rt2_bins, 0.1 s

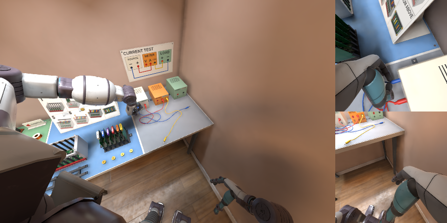R 230 -201 -22, -35 45 -82, 93 4 -37, 119, tips 21 -14 152, 30 130 154, 6 130 154. L 593 428 49, 63 -24 -74, 58 -49 65, 0, tips 20 -45 132, 27 -70 135, 9 -56 79. Base. Head 19 49. Camera 100 25 724, 62 21 -76, 32 -95 0

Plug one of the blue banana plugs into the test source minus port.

0 128 128 128 128 128 128 0 128 128 128 128 128 128 128 128 128 127 128 128 129 127 128 255 129 129 129 128 126 128 128 128 130 128 128 128 128 128
